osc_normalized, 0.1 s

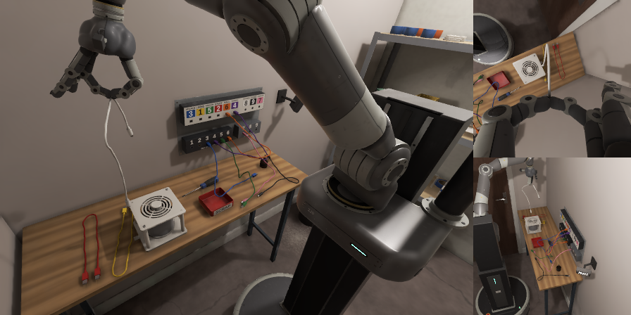R 488 -486 1351, 19 -5 -98, 89 -42 19, 0, tips 0 -15 158, 30 103 173, 0 4 162, -30 95 176. Base. Camera 568 162 1562, -52 -66 -55, -81 58 7

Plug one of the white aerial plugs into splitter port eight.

[-0.143, 0.005, -0.003, 0.016, 0.034, -0.073, 1.00, 0.000, 0.000, 0.000, 0.000, 0.000, 0.000, 0.000, 0.000, 0.000, 0.000, 0.000, 0.000, 0.000, 0.000, 0.000]
